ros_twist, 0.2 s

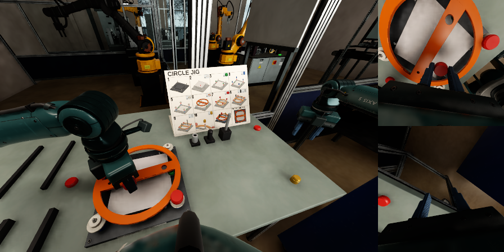R 533 -504 892, 0 -1 -100, -50 -87 0, 51. L 287 158 946, 0 0 -100, -77 -64 0, 33. Base. Head 0 38. Camera 116 0 1264, 79 0 -61, 0 -100 0

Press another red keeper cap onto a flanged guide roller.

right_twist: {linear: {x: 0.000, y: 0.000, z: 0.000}, angular: {x: 0.00, y: 0.00, z: 0.00}}
right_gripper: {position: 0.051}
left_twist: {linear: {x: 0.000, y: 0.000, z: 0.000}, angular: {x: 0.00, y: 0.00, z: 0.00}}
left_gripper: {position: 0.000}
cmd_vel: {linear: {x: -0.001, y: 0.000}, angular: {z: 0.01}}
head: {pan: 0.00, tilt: 0.00}
